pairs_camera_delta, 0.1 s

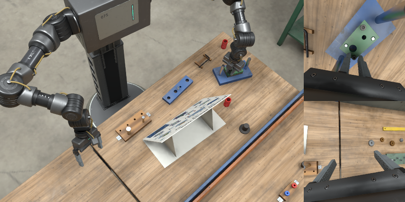R -264 232 1476, 11 79 60, -57 55 -61, 110. L 443 -167 1934, -1 48 88, 74 59 -32, 21. Base. Camera 1679, 1 -48 -88

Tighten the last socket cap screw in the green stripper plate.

R: position x=+0 y=+0 z=+0 | L: position x=+1 y=+0 z=+0 rotation rx=+0.3 ry=-13.2 rz=-24.0 | base forward=+0 left=+0 turn_left=+0.0
